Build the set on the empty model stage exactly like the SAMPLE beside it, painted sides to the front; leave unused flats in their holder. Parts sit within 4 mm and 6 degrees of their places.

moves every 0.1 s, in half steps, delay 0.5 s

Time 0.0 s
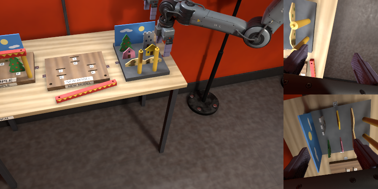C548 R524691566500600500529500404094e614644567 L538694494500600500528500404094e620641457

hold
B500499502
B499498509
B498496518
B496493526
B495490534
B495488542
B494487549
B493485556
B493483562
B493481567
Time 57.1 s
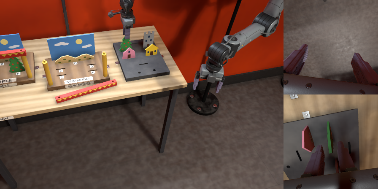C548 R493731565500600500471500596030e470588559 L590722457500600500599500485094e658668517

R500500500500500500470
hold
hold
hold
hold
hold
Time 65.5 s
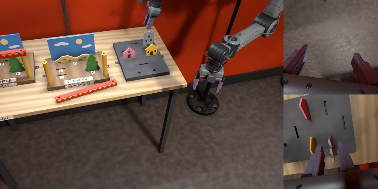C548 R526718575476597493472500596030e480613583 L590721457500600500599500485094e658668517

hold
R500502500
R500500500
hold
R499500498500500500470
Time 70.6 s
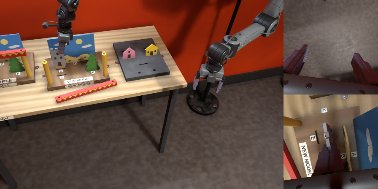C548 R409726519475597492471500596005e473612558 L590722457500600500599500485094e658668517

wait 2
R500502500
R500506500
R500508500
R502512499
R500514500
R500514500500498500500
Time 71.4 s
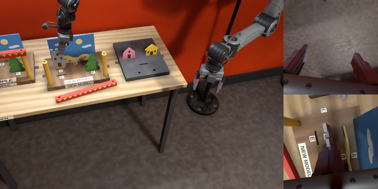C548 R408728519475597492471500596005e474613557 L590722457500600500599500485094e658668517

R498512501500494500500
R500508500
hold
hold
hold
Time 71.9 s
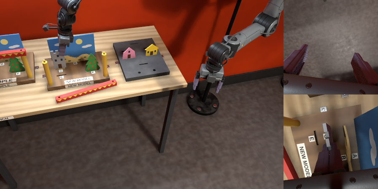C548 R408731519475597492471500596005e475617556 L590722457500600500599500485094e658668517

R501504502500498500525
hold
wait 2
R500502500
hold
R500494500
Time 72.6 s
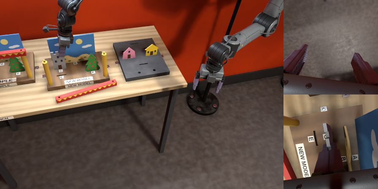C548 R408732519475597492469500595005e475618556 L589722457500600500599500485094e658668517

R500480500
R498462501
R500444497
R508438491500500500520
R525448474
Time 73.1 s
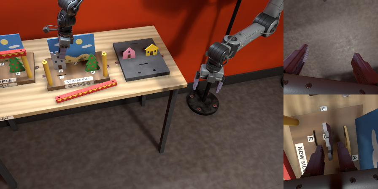C548 R408732519475597492468500595030e475618556 L589722457500600500599500485094e658668517

R544466455500498497500
R556492442502496496500
R562518437502494496500
R563544439502492493500
R558560441502490493500
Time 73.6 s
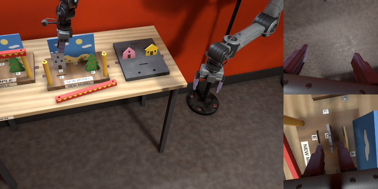C548 R410719518475596492468500595030e471601559 L589722457500600500599500485094e658668517

R554570444503490495500
R554572446502490496500
R557568444502490496500
R556564442502492496500
R551560446
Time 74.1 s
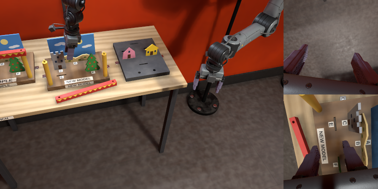C548 R425723502480598492463500593050e473613556 L590722457500600500599500485094e658668517

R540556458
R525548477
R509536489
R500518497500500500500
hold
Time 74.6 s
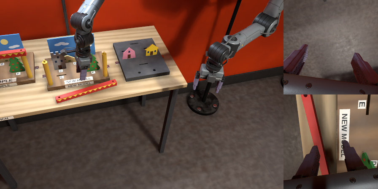C548 R441742485485599492455500589050e482631543 L590722457500600500599500485094e658668517

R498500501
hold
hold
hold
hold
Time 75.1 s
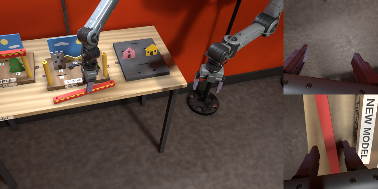C548 R445751481485599492455500589050e487637536 L590722457500600500599500485094e658668517

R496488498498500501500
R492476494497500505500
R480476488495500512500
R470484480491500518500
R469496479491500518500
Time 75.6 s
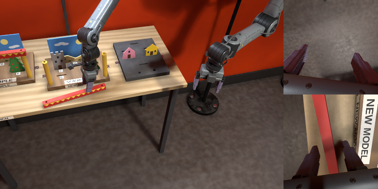C548 R445751481485599492455500589050e487637536 L590722457500600500599500485094e658668517

R472506479492500515500
R483516486
R493522495
R499516498
R500504500500500503500
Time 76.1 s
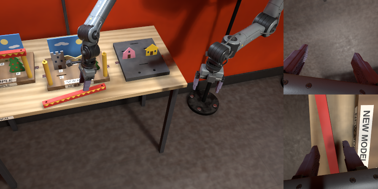C548 R440747478475596487455500589050e485635540 L590722457500600500599500485094e658668517

R498500501
R500502503500500500500
R502500499
R502502499
R500512500
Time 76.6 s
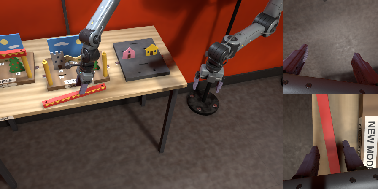C548 R437751475470594485455500589050e488638537 L590722457500600500599500485094e658668517

R500524500
R502530499
R502524499
R500514500
hold
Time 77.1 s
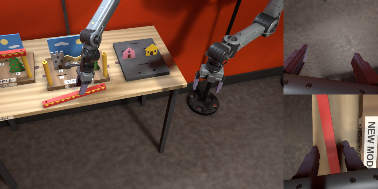C548 R437751475469594485455500589050e488638536 L589722457500600500599500485094e658668517

hold
R500498500500500500460
R500500500500500500460
R500500500500500500460
hold
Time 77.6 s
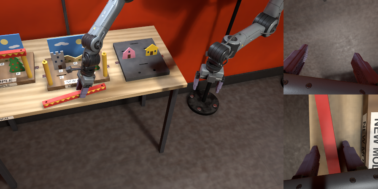C548 R437757475470594485455500589050e492641531 L590722457500600500599500485094e658668517

R498500501500500500460
R498500501500500500471
hold
hold
hold
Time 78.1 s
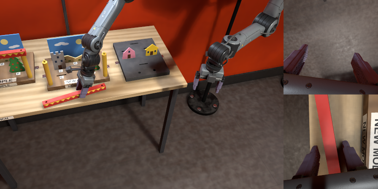C548 R437757475470594484455500589036e492641531 L590722457500600500599500485094e658668517

hold
R500482500
R500460500
R500436503500502500500
R504418505e457454560
R509406511500506500500
R512404514500510500500
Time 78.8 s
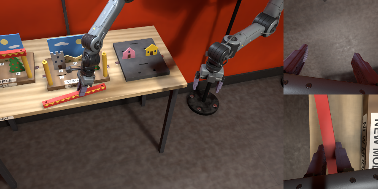C548 R437756475470594485455500589023e491640533 L590722457500600500599500485094e658668517

R514408520502510499500
R515410527500512497500
R511410535499512498500
R504412541500512500500
R490420547502510499500
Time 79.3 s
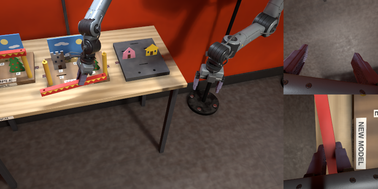C548 R439733477468594486459500591023e479627548 L590722457500600500599500485094e658668517

R483428554502508499500
R484450558
R488476554
R494502539
R498514523
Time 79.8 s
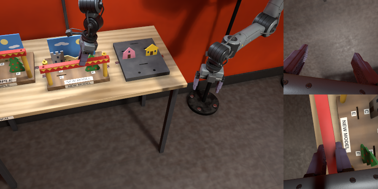C548 R441709488468594489469500595023e471602557 L590722457500600500599500485094e658668517

R499512511
hold
hold
hold
R502508499
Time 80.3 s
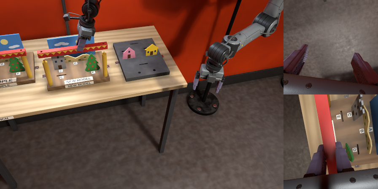C548 R438704500468594490471500596023e469581554 L590722457500600500599500485094e658668517

R500518497
R500520500
R500516500
R499510498
R500506500
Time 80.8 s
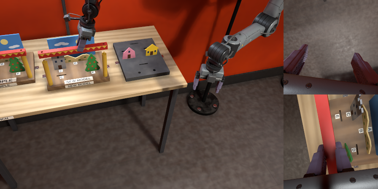C548 R438705500468594490471500596023e469582554 L589722457500600500599500485094e658668517

R500506500
R500506500
R500504500
R499504498
R499504498
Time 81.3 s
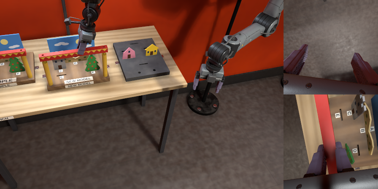C548 R438709500468594490471500596023e469587556 L590722457500600500599500485094e658668517

R500504500
hold
hold
hold
R500504500
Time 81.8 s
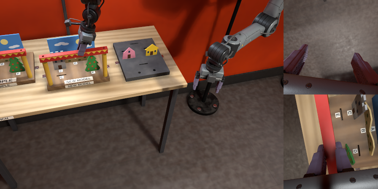C548 R438711500468594490471500596023e469589556 L590722457500600500599500485094e658668517

R500510500
R502510499
R500506500498500501527
hold
hold
R500502500
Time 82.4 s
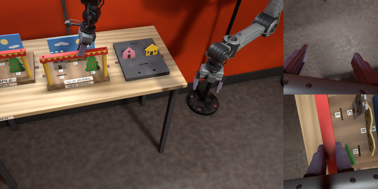C548 R438712500468594490471500596023e469591557 L590722457500600500599500485094e658668517

hold
hold
hold
hold
R500496500
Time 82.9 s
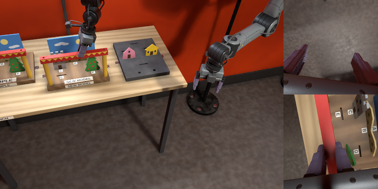C548 R438713500467594490471500596031e470592557 L590722457500600500599500485094e658668517

R501482502
R504462502
R513438502
R524420506502500499540
R542416512502500499540
R560424518500500500540
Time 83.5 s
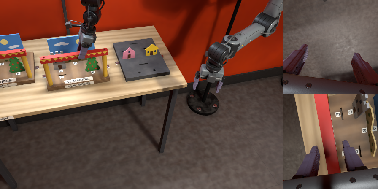C548 R438712500467594490471500596050e469589556 L590722457500600500599500485094e658668517

R568444521500500500540
R565464521502502499537
R551482514
R535492510500500500500
R518496506
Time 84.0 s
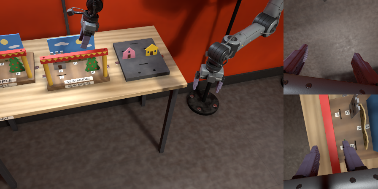C548 R445693502467594490471500596050e472563551 L589722457500600500599500485094e658668517

hold
hold
hold
hold
hold
